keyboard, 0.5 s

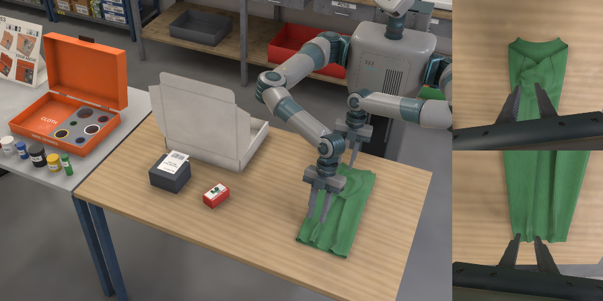R 262 1301 1132, -13 95 -28, 82 -6 -57, 33. L 394 1289 1370, -12 97 -20, 95 5 -32, 33. Base. Camera 2183, -2 66 75, 100 3 0

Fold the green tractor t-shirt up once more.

R> a6 r10 w68 i1 e14 l7 z3 L> d49 r1 s2 i6 q14 j3 z3
